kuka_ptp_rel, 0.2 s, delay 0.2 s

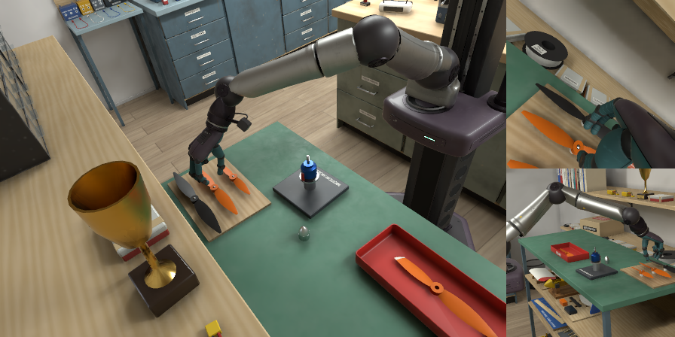R joints -7 57 -52 70 80 50 -63, 711 -179 83, 2 1 -100, 100 3 2, 32, tips 15 23 124, 24 70 126, 7 70 126, -10 40 66, -21 39 59. Torso joints 650. Camera 904 517 711, -31 -68 -67, -83 53 -15

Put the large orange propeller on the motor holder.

PTP_REL {A1 0.20, A2 0.05, A3 0.07, A4 -0.21, A5 -0.11, A6 0.25, A7 -0.05}
GRIP(32.5)
